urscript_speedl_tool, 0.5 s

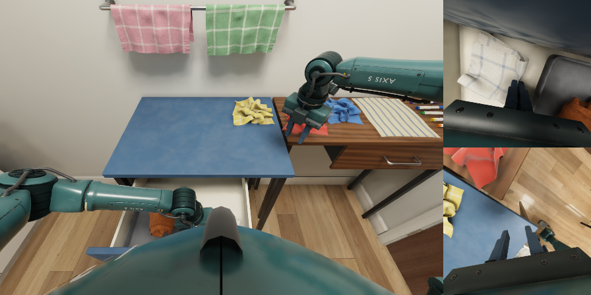R 226 395 404, 0 100 1, 71 1 -70, 34. L -61 642 207, 17 99 0, -99 17 -1, 3. Base. Head 0 48. Camera 668, 0 74 67, 100 0 0

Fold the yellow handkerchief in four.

speedl(in_tool([0.000, 0.000, 0.000, 0.00, 0.00, 0.00]), a=5) # right
rq_move(177) # right
speedl(in_tool([-0.003, 0.011, -0.008, 0.00, 0.00, 0.00]), a=5) # left
rq_move(212) # left
set_base([0.000, 0.000, 0.000])
set_head([0.00, 0.00])
